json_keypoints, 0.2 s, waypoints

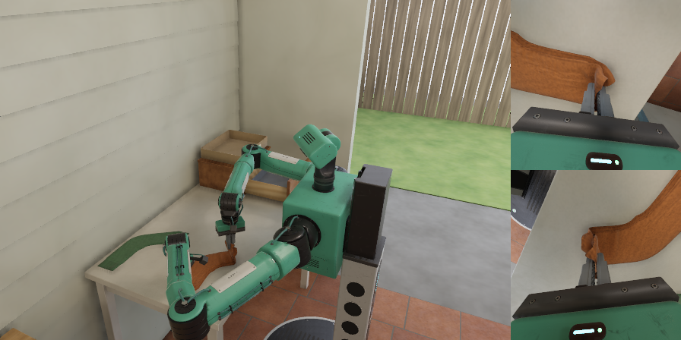R 395 87 69, 0 0 -100, 68 73 0, 5. L 469 320 16, 1 -9 -100, -10 99 -9, 6. Base. Camera -262 1246 1067, 38 -81 -44, -90 -43 1
{"right": {"points": [394.4, 87.4, 189.2, 386.5, 78.3, 69.2, 403.5, 96.6, 69.3]}, "left": {"points": [466.9, 330.4, 135.3, 467.2, 332.7, 14.7, 469.9, 307.1, 17.0]}, "base": [0.0, 0.0, 0.000]}

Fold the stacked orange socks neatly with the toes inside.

{"right": {"points": [408.7, 105.3, 179.2, 401.9, 96.6, 59.2, 415.6, 113.6, 59.2]}, "left": {"points": [467.2, 330.7, 134.8, 467.7, 330.8, 14.4, 469.8, 310.9, 16.0]}, "base": [0.3, 0.3, 0.000]}
